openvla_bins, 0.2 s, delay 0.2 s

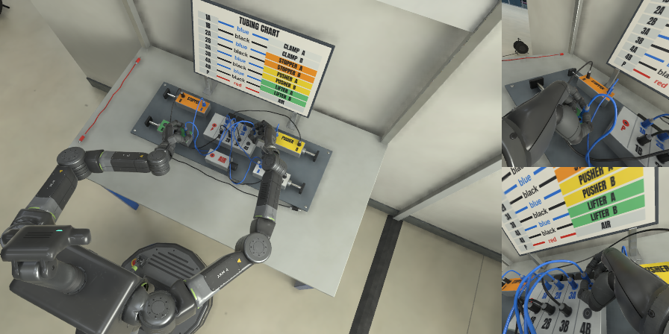R 6 -151 1339, -67 -30 68, 58 -78 23, 2, tips 18 34 106, 19 57 108, 7 45 62, -10 44 55, -22 42 51. L -252 -149 1342, 64 -23 74, 57 78 -25, 2, tips 18 -35 106, 19 -57 107, 7 -45 62, -10 -43 56, -22 -42 50. Base. Camera 2094, 0 -36 -93

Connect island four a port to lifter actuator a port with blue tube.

129 130 131 127 133 126 1 128 128 128 128 128 128 128 128 128 128 128 128 128 128 128 125 131 130 128 121 130 0 128 127 127 128 129 128 128 128 128 128 128 128 128 128 128 128 128 128
